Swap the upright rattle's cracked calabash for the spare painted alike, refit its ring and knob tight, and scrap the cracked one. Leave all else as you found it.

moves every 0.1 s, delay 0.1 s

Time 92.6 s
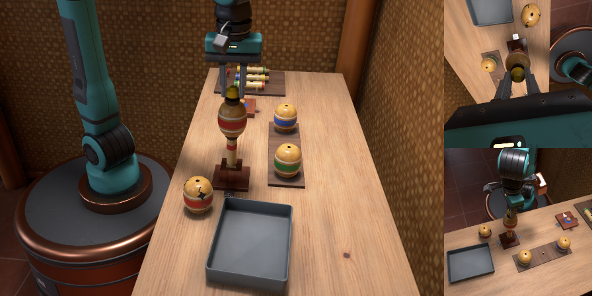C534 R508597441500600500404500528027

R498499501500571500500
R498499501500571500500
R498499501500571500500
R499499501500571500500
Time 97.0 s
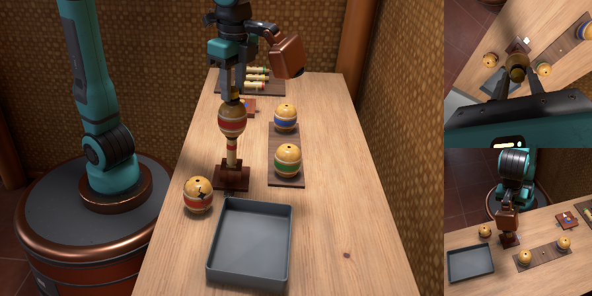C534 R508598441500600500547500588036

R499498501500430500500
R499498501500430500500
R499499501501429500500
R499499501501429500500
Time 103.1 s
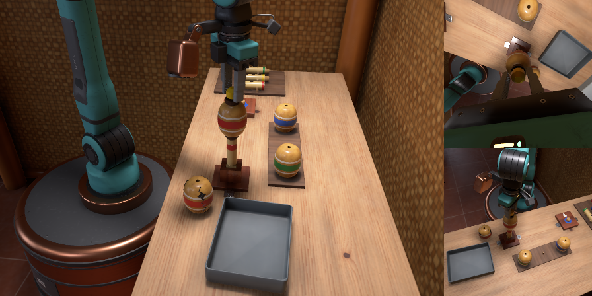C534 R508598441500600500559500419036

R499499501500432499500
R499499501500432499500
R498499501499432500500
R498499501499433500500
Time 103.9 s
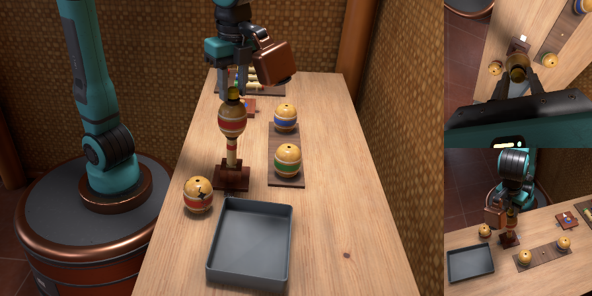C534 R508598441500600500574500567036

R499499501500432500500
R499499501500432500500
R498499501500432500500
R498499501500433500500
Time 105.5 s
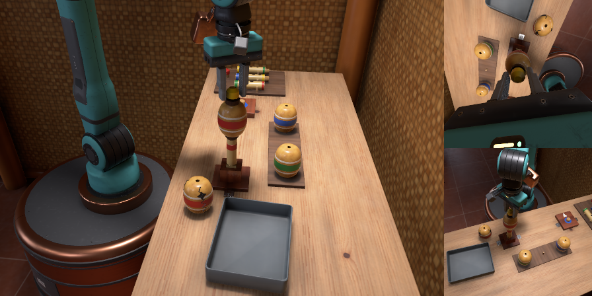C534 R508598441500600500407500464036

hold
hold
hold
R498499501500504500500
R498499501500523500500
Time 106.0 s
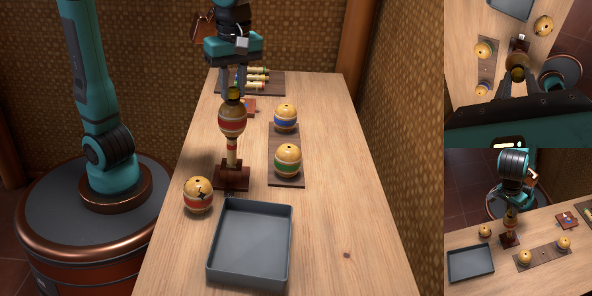C534 R508598441500600500407500463027

R499499501500544500500
R499499501500560500500
R499499500500567500500
R498499500500569500500
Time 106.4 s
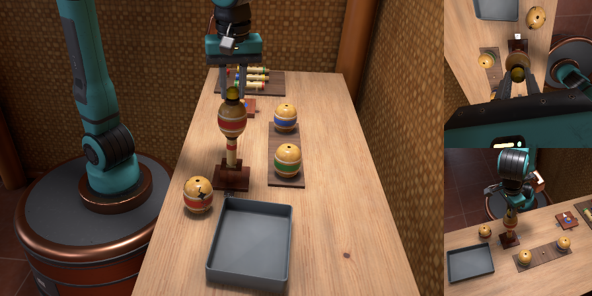C534 R508598442500600500400500502027

R498499501500569500500
R498499501500569500500
R499499501500569500500
R499499501500570500500
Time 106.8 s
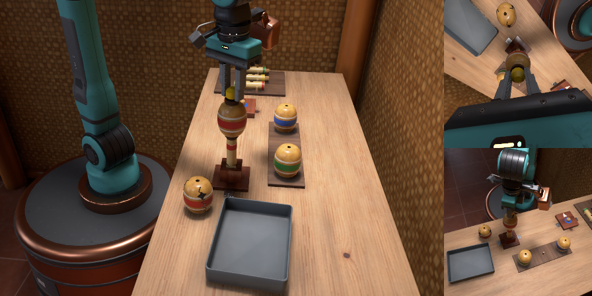C534 R508598441501600500432501574027

R499499501500570500500
R498499501500570500500
R498499501500569500500
R498499501500569500500
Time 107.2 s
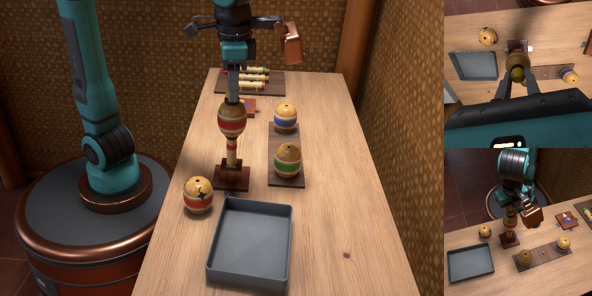C534 R508598441500600500507500600027

R499499501500569500500
R499499501500570500500
R499499501500570500500
R499499501500570500500
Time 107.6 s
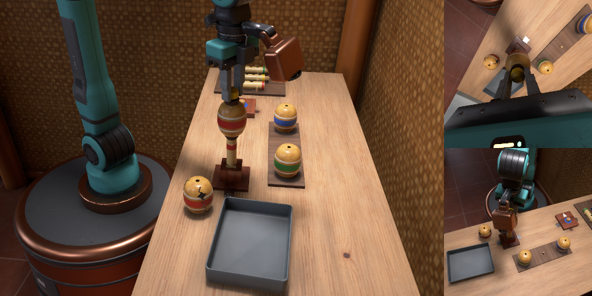C534 R508598441500600500577500564027

R499499501500569500500
R499499501500569500500
R499499501500569500500
R499499501500570500500
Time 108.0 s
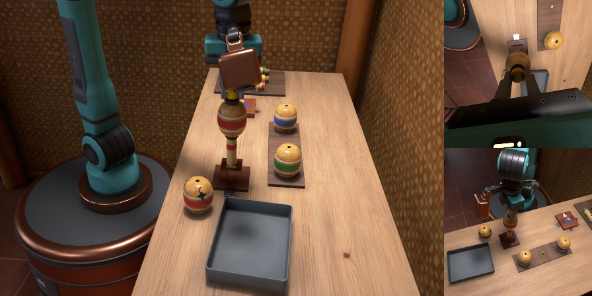C534 R508598441500600500598500478027

R499499501500570500500
R499499501500570500500
R499499501500570500500
R499499501500570500500
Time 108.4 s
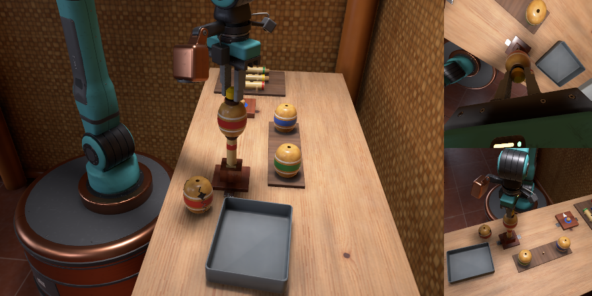C534 R508598441500600500560500420027

R499499501500567500500
R499499501500548500500
R499499501500526500500
hold
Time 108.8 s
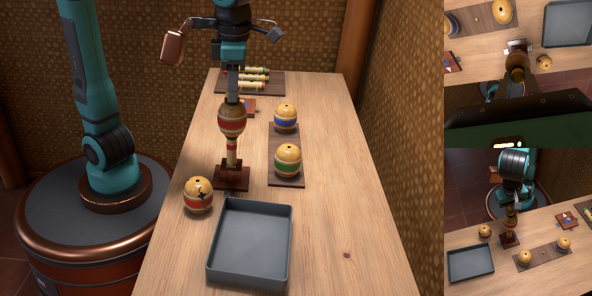C534 R508598441500600499490499400027

hold
hold
hold
R499499501500501500510
R499499501500501500509
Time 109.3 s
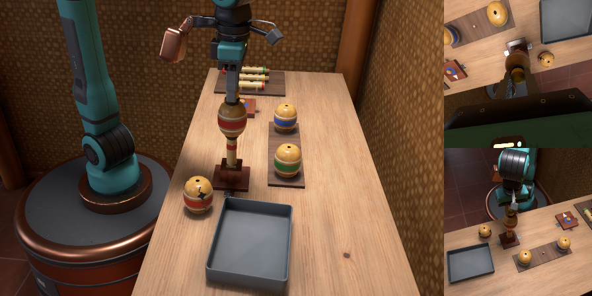C534 R508598441500600500483500401027

hold
hold
R498498501500488500500
R498498501500466500500
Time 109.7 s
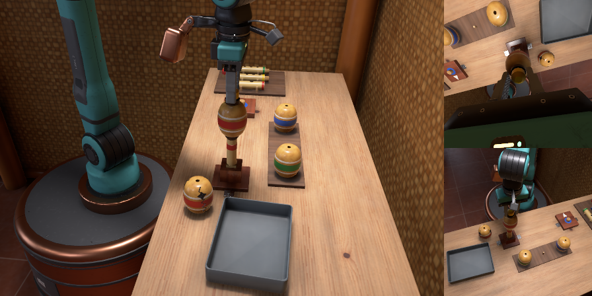C534 R508598441500600500482500402036

R499498501500446500500
R499499500500434500500
R499499500500430500500
R499499501500429500500
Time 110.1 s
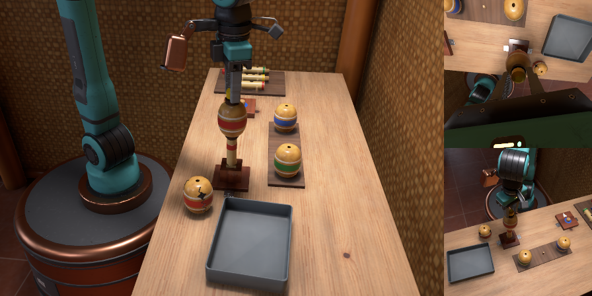C534 R508598441500600500541500409036

R499499501500429500500
R499499501500429499500
R499499501500429499500
R498498501500429499500
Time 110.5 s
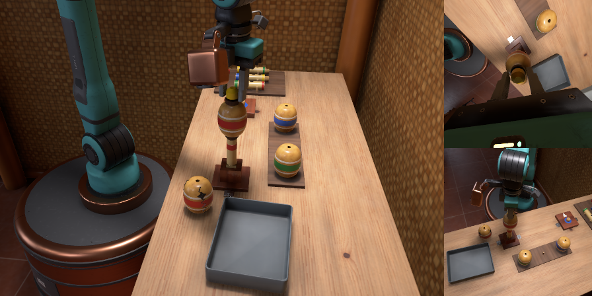C534 R508598441500600500591500459036

R498493500498440499500
R497484499496461496500
R493476497493479493500
R486472494490490489500
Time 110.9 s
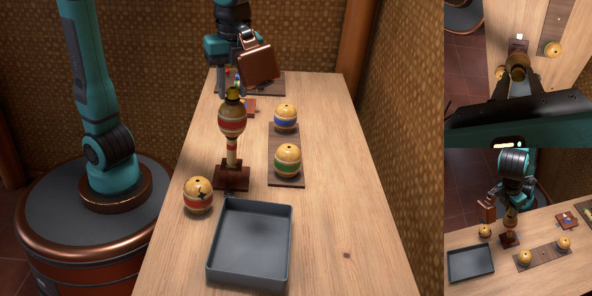C534 R508596441502600498595499531036

R477476490487494487500
R468486486484495486500
R462500484482496486500
R461513483481496486500
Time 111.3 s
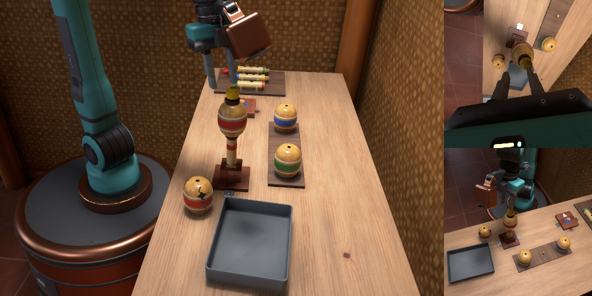C534 R500589437517597484591491540036

R463524483480497487540
R466533483479496488540
R471540484478496489540
R476546485478496490500
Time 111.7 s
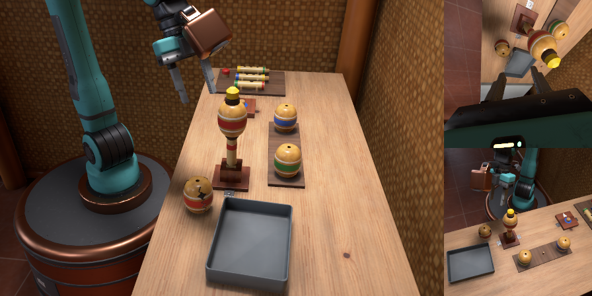C534 R489597432532588464587487547073

R481550486478495491500
R485553487477495493500
R490554489478495494500
R495553491480495495500
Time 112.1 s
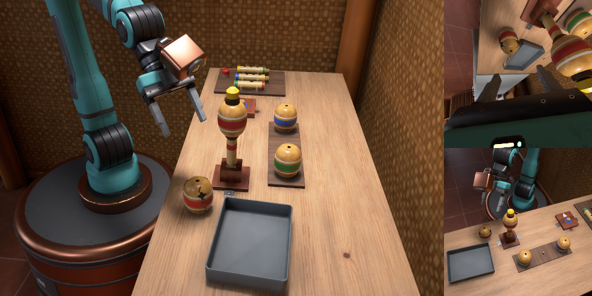C534 R483612428542574447584491554076

R500548492484495496500
R504540493488496497500
R504528494492498498500
R503516496
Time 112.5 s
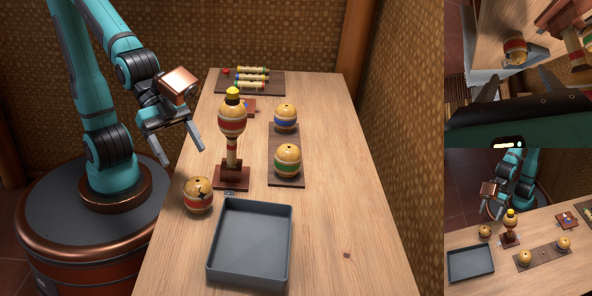C534 R483628425548560436580499559081

hold
hold
hold
hold
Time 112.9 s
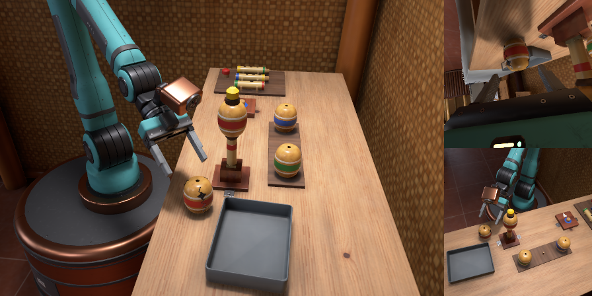C534 R484632424549557434580500560081

hold
hold
R499500499
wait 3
R505509493500500500497
R510519487
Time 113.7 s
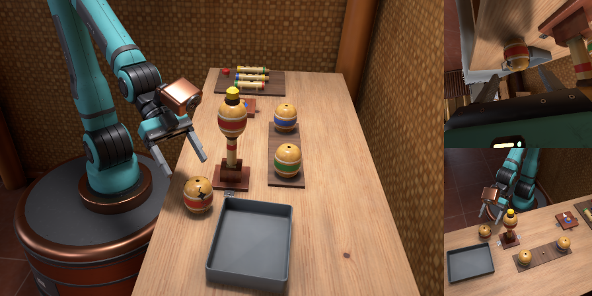C534 R484633423549557434580500560081

R514529481
R515532479
R514530480
R512525483
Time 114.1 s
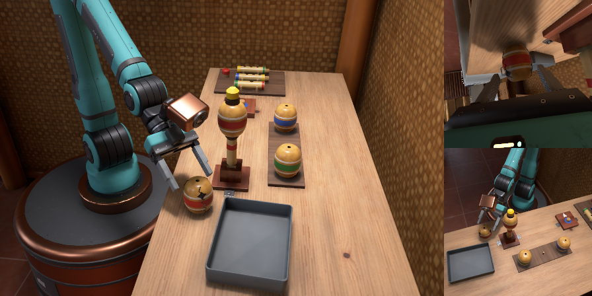C534 R488642417549557434580500560078

R508516489
hold
hold
R499499500500500500495
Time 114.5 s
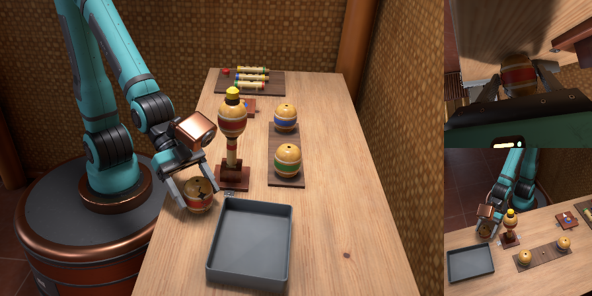C534 R491648413549557434580500560078

hold
R499499500500500500495
hold
R499499500500500500495
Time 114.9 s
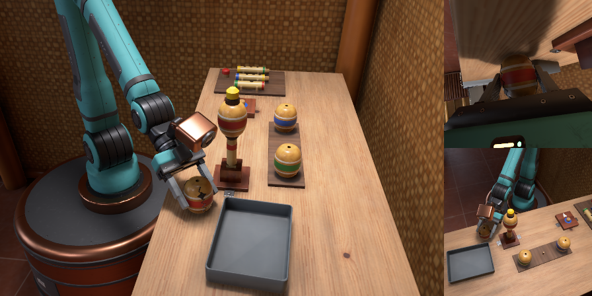C534 R491648413549558434580500560068

hold
R499499501500500500495
hold
hold
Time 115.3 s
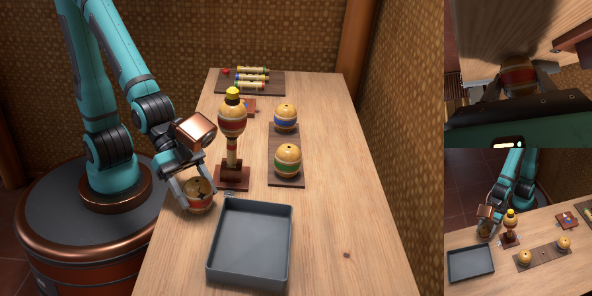C534 R491648413549558434580500560065

hold
R499499500
hold
R498493499
R498482496500501499500
R498472489500502499500
R501466478500503500500
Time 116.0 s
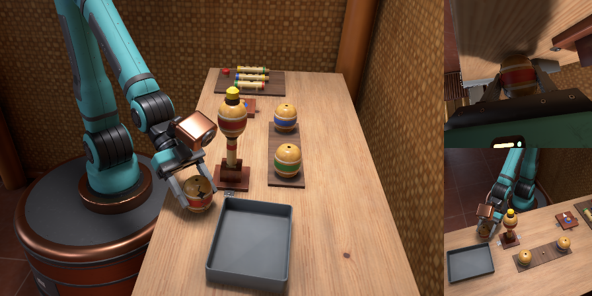C534 R491646413549557434580500560065

R508465468
R518469460
R528475457
R536482458499499499500
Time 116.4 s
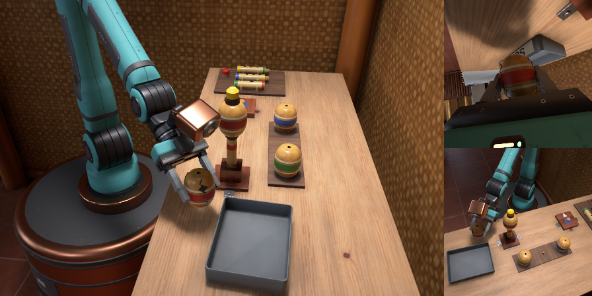C534 R493635404547558433582500558065

R542488461499498499500
R545494465499497499500
R541500472
R532505481500498500500
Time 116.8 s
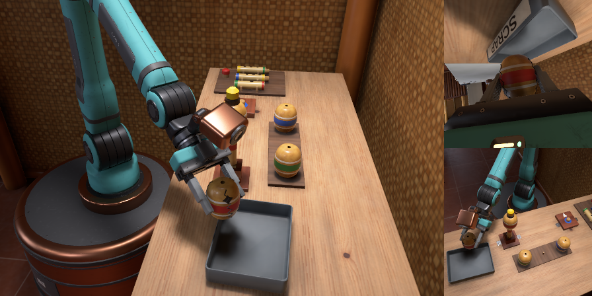C534 R508631389548558434580500559065

R520506490
R509504496
R503501499
R500499500
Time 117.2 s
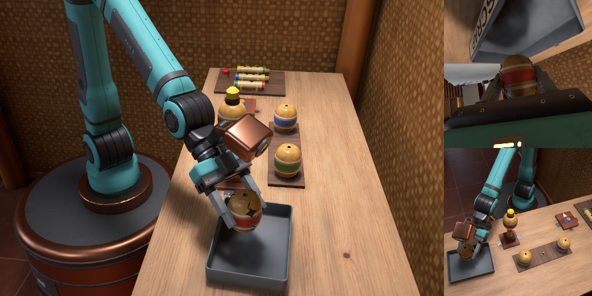C534 R515633385549558435580500561065

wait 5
R498498501
hold
R498497501
hold
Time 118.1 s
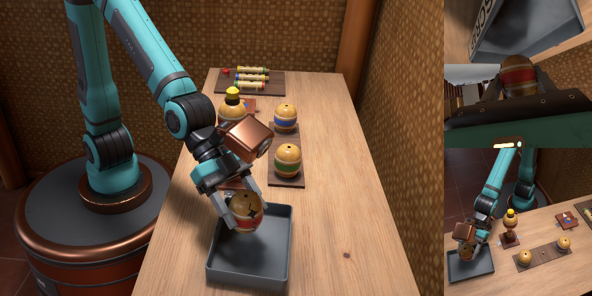C534 R515633385549558435580500560065

hold
hold
R499509501
R499520501500499499500
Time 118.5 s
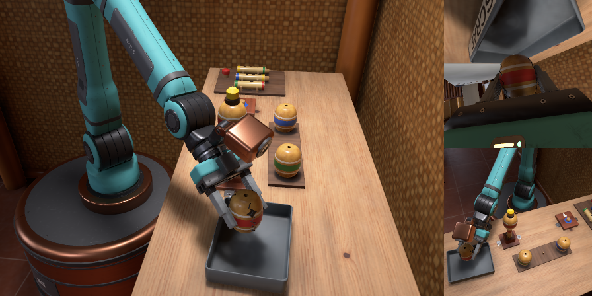C534 R515633385549558435580500560065

R500530501
R500532501
R499527501500500500500
R499519501
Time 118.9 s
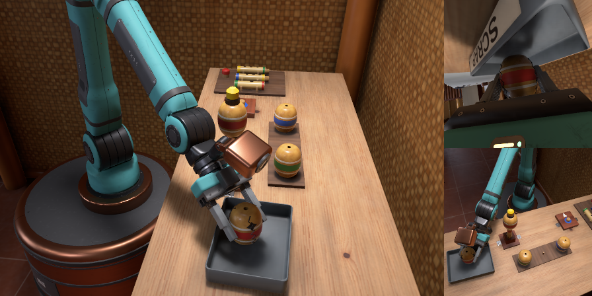C534 R516643385550557435579500561065

R498510501
R499504501500500500517
hold
hold
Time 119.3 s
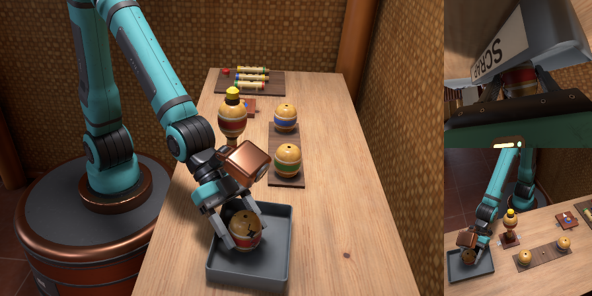C534 R516647385550557435579500561082

hold
hold
hold
R492491509
R484481518500500500528
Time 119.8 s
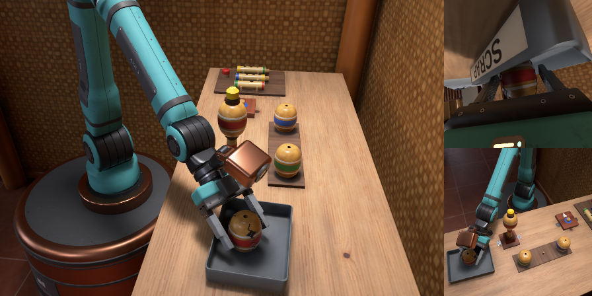C534 R516647385550557435579500561082

R475467527
R470457531
R471449527500501500500
R476443520
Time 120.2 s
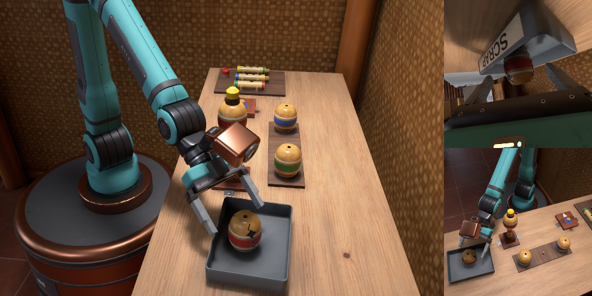C534 R509638392550557435579500561110

R487441507
R498443496
R508453493
R513465494500499500500
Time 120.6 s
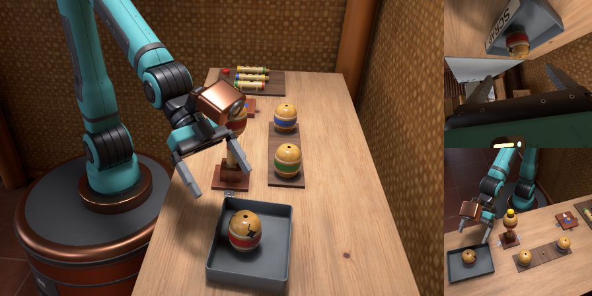C534 R504617396549558435580500560110

R511479498
hold
hold
hold
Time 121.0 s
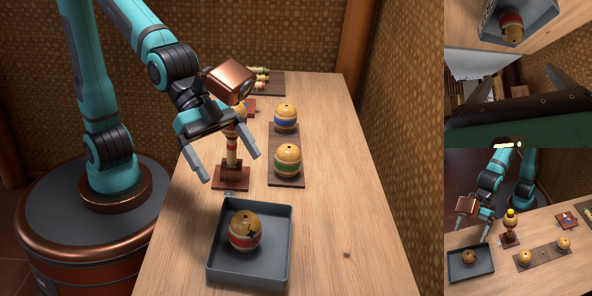C534 R508611395550558435579500561110

hold
hold
hold
hold
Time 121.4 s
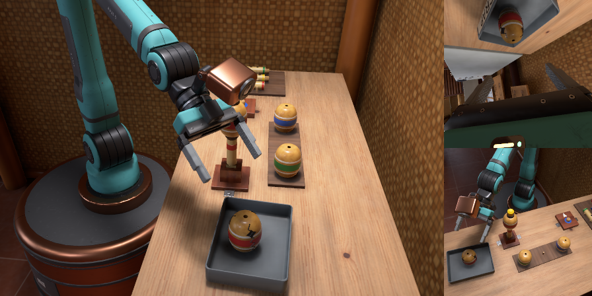C534 R508611395550558435579500561110

hold
hold
hold
hold
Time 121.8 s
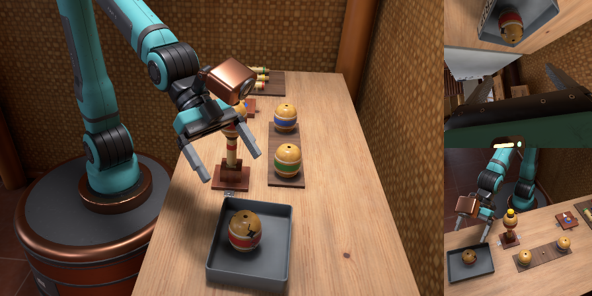C534 R508611395550558435579500561110

done
